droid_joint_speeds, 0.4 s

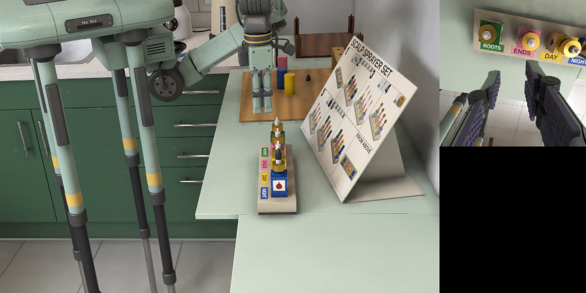R joints 29 119 71 87 -119 -107 73, 307 -475 1088, 0 -1 -100, -32 -95 1, 30. Torso joints 603. Base. Camera -245 -1577 1585, 33 83 -44, 91 -40 -7

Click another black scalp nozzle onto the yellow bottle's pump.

[-0.69, -0.14, -0.39, 0.73, -0.18, 0.01, -0.13, 0.75, -0.001, 0.000, 0.000, 0.000]
